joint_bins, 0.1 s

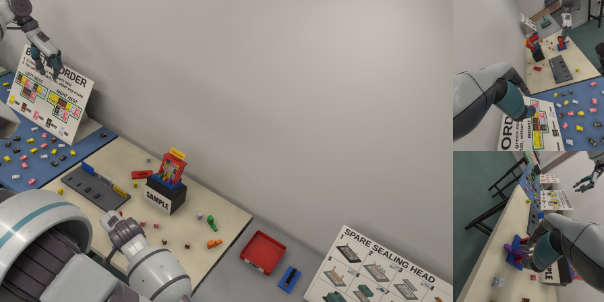R joints 36 52 -65 135 20 -48 -7, 431 -42 74, 47 -1 -88, 19 98 9, 19, tips 22 31 153, 23 86 155, 8 54 92. L joints 79 67 -57 70 113 -88 -73, 674 564 328, -1 0 -100, -26 96 0, 16, tips 22 -32 153, 23 -84 154, 9 -54 93. Torso joints 547. Base. Camera -224 -643 1274, 69 30 -66, 53 -83 17

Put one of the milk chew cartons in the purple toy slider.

133 129 131 135 134 121 129 41 128 128 128 128 128 128 128 128 128 128 128 128 128 128 128 128 36 128 128 128 128 128 128 128 128 128 128 128 128 128
